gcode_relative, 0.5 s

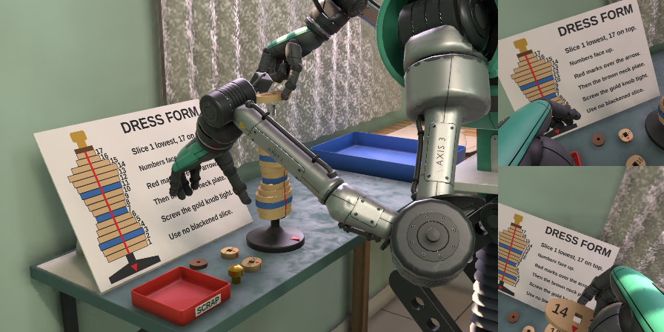R 412 95 308, -1 39 -92, 100 2 0, 22, tips 15 21 124, 15 72 125, 7 45 65, -10 42 58, -21 41 53. L 372 312 173, 1 -39 -92, -100 -1 0, 96, tips 15 12 123, 21 -106 124, 4 -106 125, -13 -107 122, -28 -104 102. Camera -295 1054 496, 60 -75 -27, -78 -62 -2

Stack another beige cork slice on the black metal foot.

T1 G91 G1 X-0.4 Y1.6 Z-28.3 A0.0 B0.0 C0.0 S6.7
T1 M100 (ring) 0.1 -0.4 1.1
